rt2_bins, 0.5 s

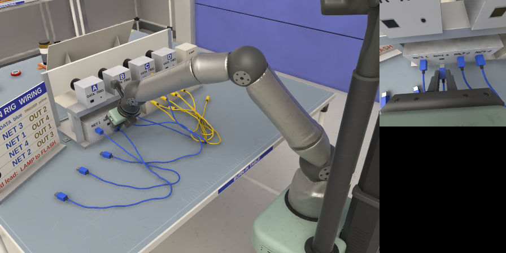R 663 261 63, 61 0 -79, 0 -100 0, 15. Base. Camera -270 861 752, 58 -60 -54, -73 -68 -2

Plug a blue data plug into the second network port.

0 143 128 129 128 128 128 255 128 128 128
